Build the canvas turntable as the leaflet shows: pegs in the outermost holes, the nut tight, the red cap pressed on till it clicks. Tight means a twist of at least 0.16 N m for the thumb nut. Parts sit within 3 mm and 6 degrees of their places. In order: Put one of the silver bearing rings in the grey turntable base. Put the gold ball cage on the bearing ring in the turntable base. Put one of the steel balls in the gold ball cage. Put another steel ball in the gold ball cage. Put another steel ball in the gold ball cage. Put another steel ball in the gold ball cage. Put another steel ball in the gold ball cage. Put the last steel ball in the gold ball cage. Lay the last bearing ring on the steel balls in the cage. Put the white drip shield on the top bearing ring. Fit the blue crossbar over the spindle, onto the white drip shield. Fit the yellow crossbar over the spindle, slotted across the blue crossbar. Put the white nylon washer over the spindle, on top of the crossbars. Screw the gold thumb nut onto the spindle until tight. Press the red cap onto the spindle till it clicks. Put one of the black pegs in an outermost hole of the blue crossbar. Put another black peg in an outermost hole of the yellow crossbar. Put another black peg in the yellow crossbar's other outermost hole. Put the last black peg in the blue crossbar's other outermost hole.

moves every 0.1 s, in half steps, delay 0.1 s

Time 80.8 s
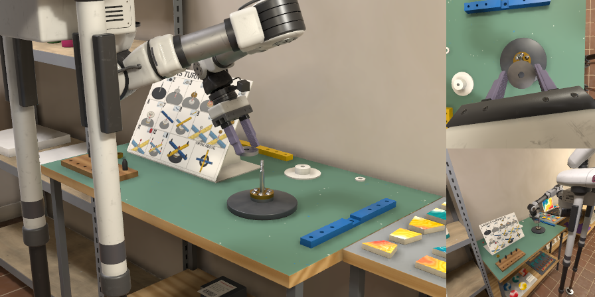C516 R515612628541586471442500419057e528527570

R523498483500502500500
R544498469
R549498463
R537500471
R519510485
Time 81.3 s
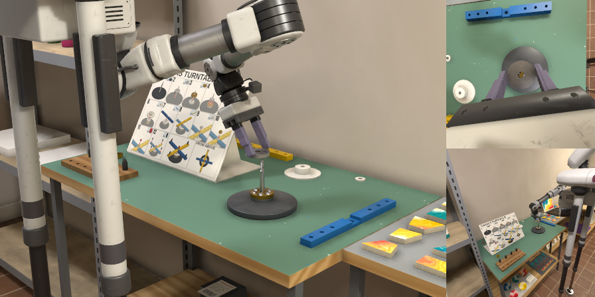C516 R524612622541587471441500419057e526527560

R507522495e501506501
R500530500
R500530500
R497530500
R500530500
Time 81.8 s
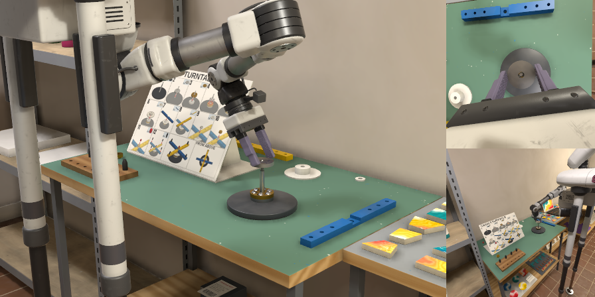C516 R524619621541586470441500419057e528530561

R499538501
R500546500
R500552500
R499552499e509532514
R499542499e506524514
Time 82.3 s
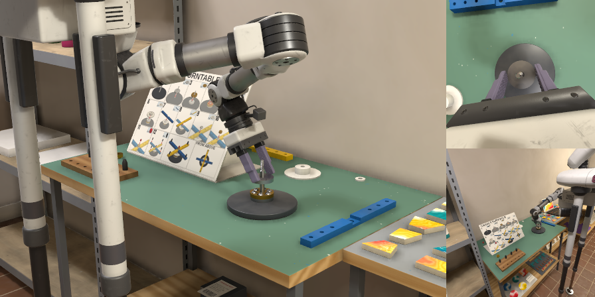C516 R524630621541586470441500419057e530538564

R499528501499500501517
R500514500
hold
hold
hold
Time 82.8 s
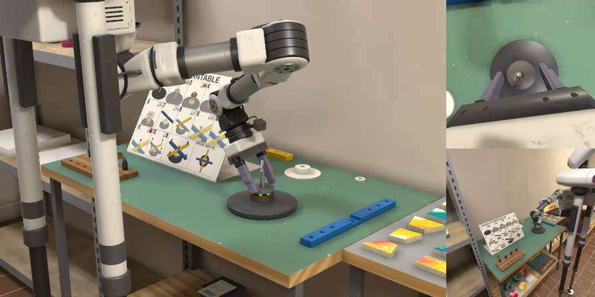C516 R524634621540586470441499419074e531540565

hold
R482488517
R468476536500496500500
R468468563501486499500
R484468580500474500490
R519480595500458500500e500484557
R552494601500444500500e498486541
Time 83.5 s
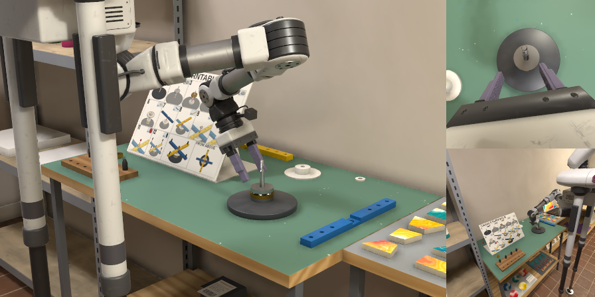C516 R519628634544586475451500413074e531539577

R575506599500436500500e498490523
R582510598503434500500e498494511
R587512597503434500500
R587512597501432499500
R586514596501432499500
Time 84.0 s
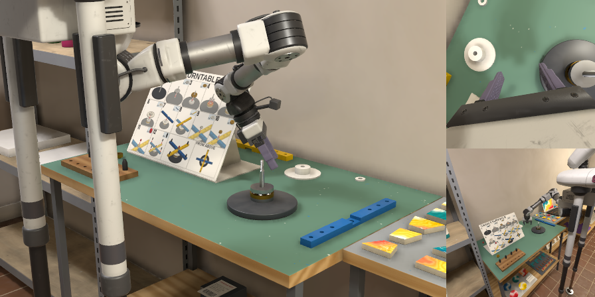C516 R536630657550587498497499400074e531537581

R584514595501434499500e502510510
R577512585503442500500
R565508572503452500500
R545508549503466500500
R530504530501478499500
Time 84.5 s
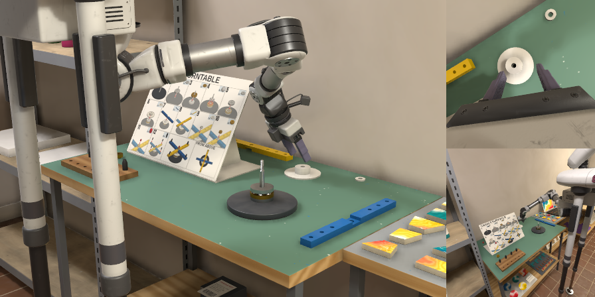C516 R554633679544587523547500412064e531541585

R515502513501488499500
hold
hold
hold
hold
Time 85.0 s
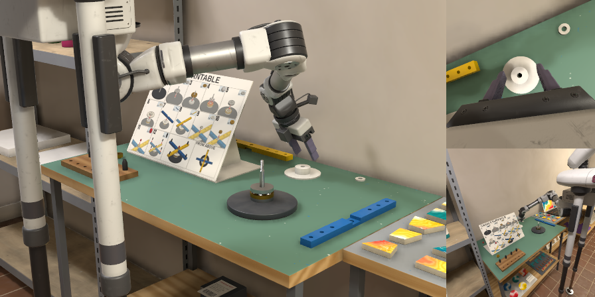C516 R558633683542587528556500417064e532542586

hold
R496528504
R492552509
R492558509
R497540506e501522514
R500520500500500500500
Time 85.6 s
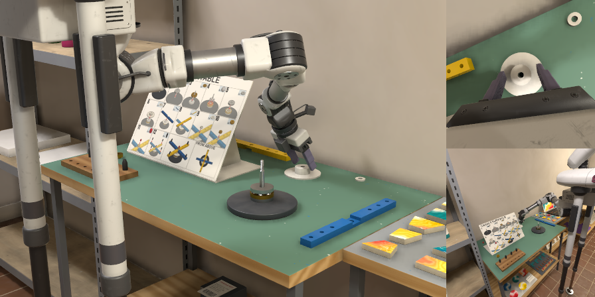C516 R557642684542587528556500417064e532548588

R497508500
hold
R500500500500500500467
R500500500
hold
hold
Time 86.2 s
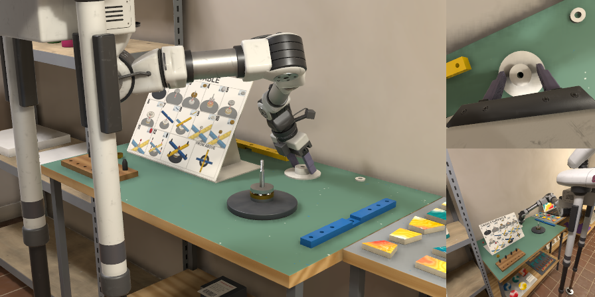C516 R557644684542587528556500417062e532549589

hold
hold
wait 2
R499476499
R495452493500504500500
R479438476500514500500
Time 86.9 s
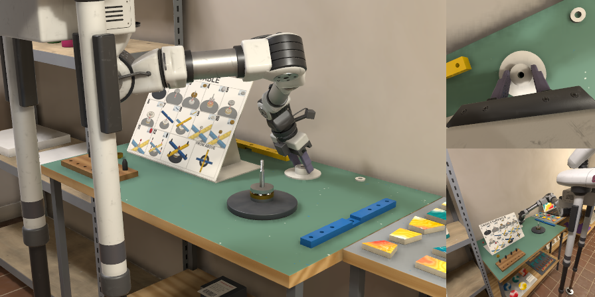C516 R557641684542587528556500417043e532546588

R461442454500526500500
R441446434499536501500e493448472
R431444422499544501500e490446475
R423444415499548501500e489448474
R422446411499550501500e489454474
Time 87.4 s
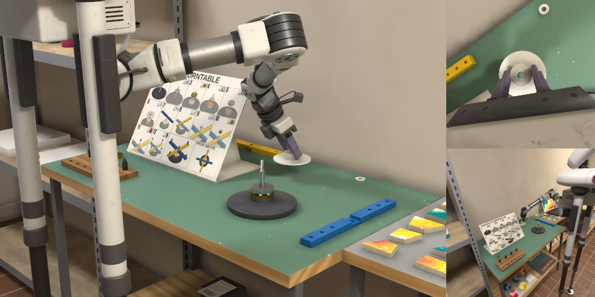C516 R546628672547587518535500406043e531536582

R422450411499550501500e490464475
R422454411497550500500e498494469
R420456409497550500500e500504470
R420458409497550500500e497494476
R422460411500550500500e492480482
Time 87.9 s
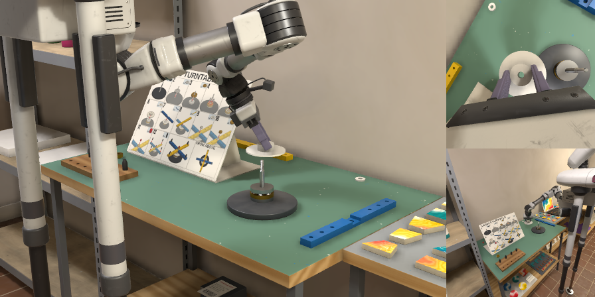C516 R525614648549587495490500401043e529530573

R425464416500548500500e492480485
R438474428499540501500
R453486447497530500500
R471504469497518500500
R485516487499508501500
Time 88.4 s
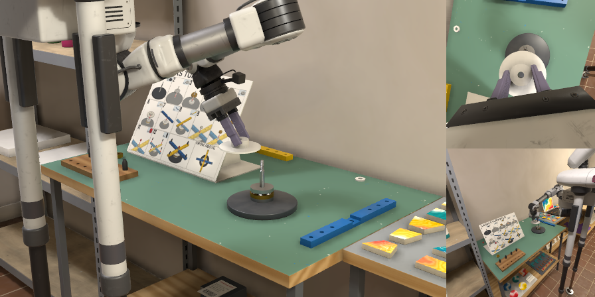C516 R510608630546586479458500409043e528527570

R496516496
R499508499500502500500
R500500500
hold
hold
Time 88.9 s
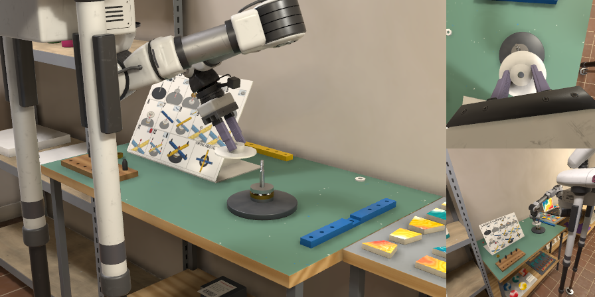C516 R509610629545587478456500410043e528528571

R525500487
R548500476
R565500467501498501500e483490426
R565500467e481488429
R555500472
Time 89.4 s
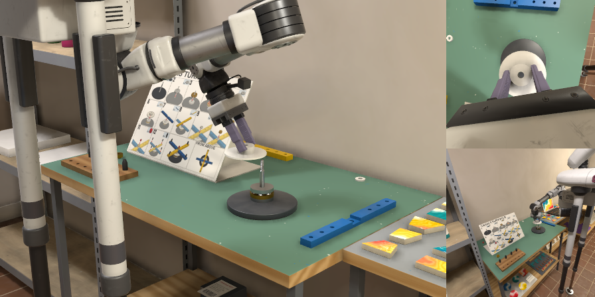C516 R518610624544587478456500410043e526527558

R539502481
R518514492
R505526497
R500534500
R500534500
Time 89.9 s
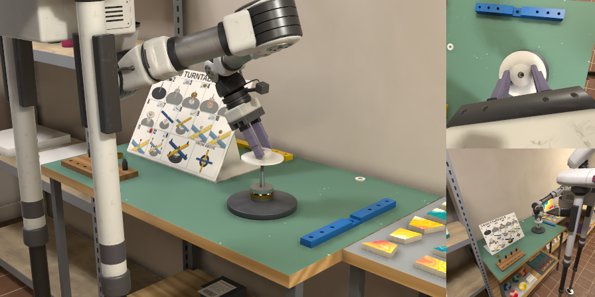C516 R525614621544587478457500410043e526529555

R499536501
R499538501
R500548500
R499556499e511532518
R500550500
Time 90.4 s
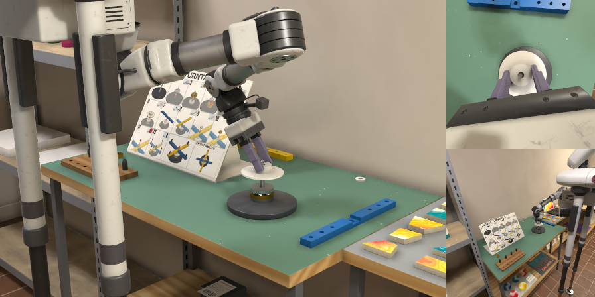C516 R525623621544587478457500410043e528535557

R500536500500500500517
R500518500
hold
R500504500500500500500
hold
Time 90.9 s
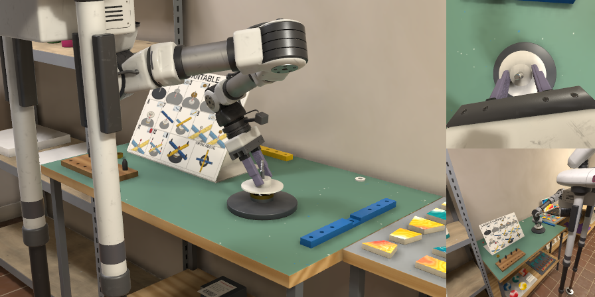C516 R525631621545587478456500410059e529539559

hold
hold
hold
R519480493500502500500
R539460487500506500500
R561448477500524500500
